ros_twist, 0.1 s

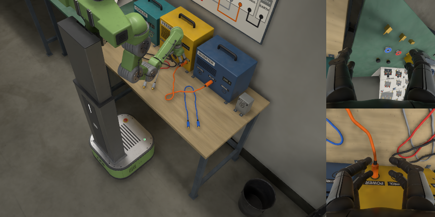R 469 -126 943, 11 3 -99, -10 100 2, 38, tips 19 -27 146, 18 27 146, -18 27 146, -18 -27 146. L 340 563 969, 27 39 -88, -47 85 23, 126, tips 18 74 147, 18 -74 147, -18 -74 147, -18 74 147. Base. Camera -579 -1094 2337, 41 43 -81, 74 -68 1

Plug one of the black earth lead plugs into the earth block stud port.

right_twist: {linear: {x: -0.037, y: 0.150, z: 0.037}, angular: {x: 0.11, y: -0.58, z: 0.87}}
right_gripper: {position: 0.037}
right_thumb: {thumb_x: 0.000, thumb_y: 0.000, thumb_z: 0.000}
right_index: {index_x: 0.000, index_y: 0.000, index_z: 0.000}
right_middle: {middle_x: 0.000, middle_y: 0.000, middle_z: 0.000}
right_ring: {ring_x: 0.000, ring_y: 0.000, ring_z: 0.000}
left_twist: {linear: {x: 0.000, y: 0.000, z: 0.000}, angular: {x: 0.00, y: 0.00, z: 0.00}}
left_gripper: {position: 0.126}
left_thumb: {thumb_x: 0.000, thumb_y: 0.000, thumb_z: 0.000}
left_index: {index_x: 0.000, index_y: 0.000, index_z: 0.000}
left_middle: {middle_x: 0.000, middle_y: 0.000, middle_z: 0.000}
left_ring: {ring_x: 0.000, ring_y: 0.000, ring_z: 0.000}
cmd_vel: {linear: {x: 0.000, y: 0.000}, angular: {z: 0.00}}
